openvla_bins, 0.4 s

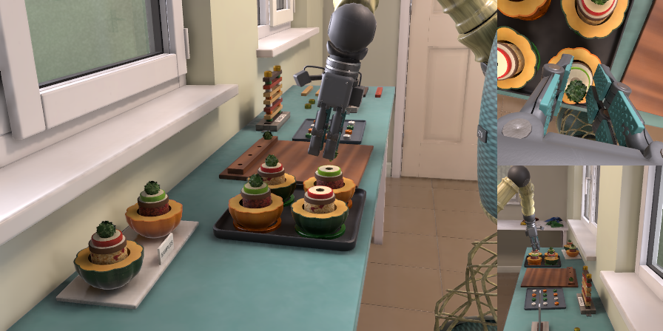R 150 -40 1039, -16 91 37, 31 -31 90, 29. Camera 431, -4 -95 -32

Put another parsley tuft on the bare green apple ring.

127 138 131 128 128 128 61
